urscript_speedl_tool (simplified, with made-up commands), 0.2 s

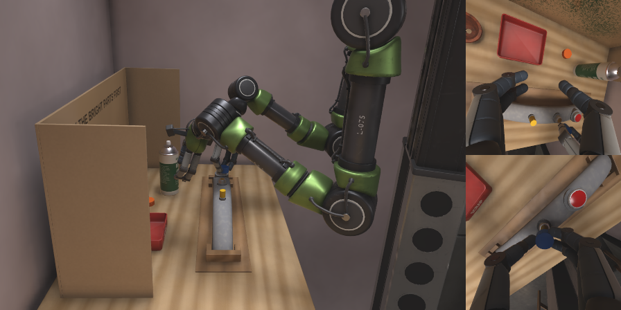R -12 442 1081, -5 100 6, 55 -3 83, 18, tips 0 -18 145, 12 16 146, -12 18 146. L -125 406 974, -39 88 26, -13 -34 93, 49, tips 0 33 146, 12 -33 147, -12 -32 147. Base. Camera 609, 1 35 94, 100 -4 0

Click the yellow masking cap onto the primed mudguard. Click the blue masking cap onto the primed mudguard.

right: speedl(in_tool([0.005, 0.001, 0.024, 0.00, 0.00, 0.00]), a=5)
right: rq_move(247)
right: set_thumb([0.000, 0.000, 0.000])
right: set_index([0.000, 0.000, 0.000])
right: set_middle([0.000, 0.000, 0.000])
left: speedl(in_tool([0.000, 0.000, 0.000, 0.00, 0.00, 0.00]), a=5)
left: rq_move(156)
left: set_thumb([0.000, 0.000, 0.000])
left: set_index([0.000, 0.000, 0.000])
left: set_middle([0.000, 0.000, 0.000])
set_base([0.000, 0.000, 0.00])
